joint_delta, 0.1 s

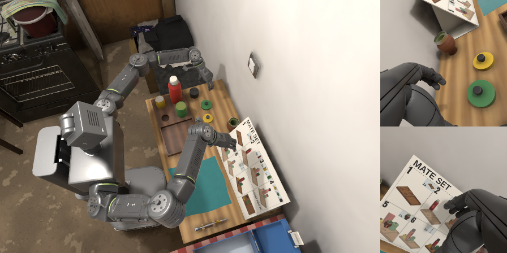R joints 124 18 -110 92 -94 69 -105, 569 -14 314, 0 0 -100, 100 0 0, 81, tips 13 -10 103, 18 89 104, 3 90 105, -11 90 102, -24 88 86. L joints 81 63 -84 60 120 -67 -63, 573 436 137, -1 0 -100, -62 78 0, 71, tips 12 2 105, 20 -81 105, 5 -82 105, -8 -34 55, -18 -33 50. Torso joints 679. Base. Camera 417 -397 1300, 3 44 -90, 99 -14 -4

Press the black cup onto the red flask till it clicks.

R500500500501501500500500 L425520521460552455316501t500501500i500500500m500500500r500501500l500500500
